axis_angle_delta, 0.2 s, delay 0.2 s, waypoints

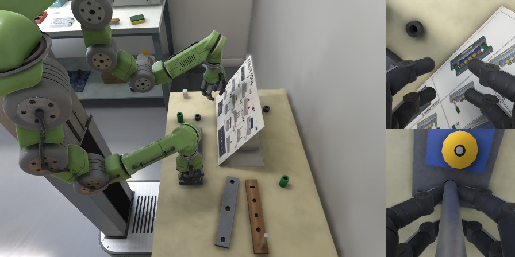R 352 -88 58, 0 0 -100, 98 18 0, 10, tips 18 -12 147, 18 13 146, -18 6 144, -18 -6 144. L 451 278 150, 0 0 -100, 75 66 0, 33, tips 19 25 147, 18 -24 146, -18 -24 147, -18 24 146. Base. Camera 413 -567 927, -5 64 -77, 100 2 -5

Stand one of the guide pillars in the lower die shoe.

right position: 0.0 0.0 -0.6; rotation: 0.85 -0.51 0.11 0.1; gripper: 0.0; thumb: 0.0 1.0 -0.4; index: 0.0 -1.4 -0.6; middle: 0.0 -0.7 -0.3; ring: 0.0 0.7 -0.3
left position: -0.1 0.0 0.0; gripper: 3.3; index: 0.0 0.0 0.0; middle: 0.0 0.0 -0.1; ring: 0.0 0.0 0.0
base: 0.0 0.0 0.0
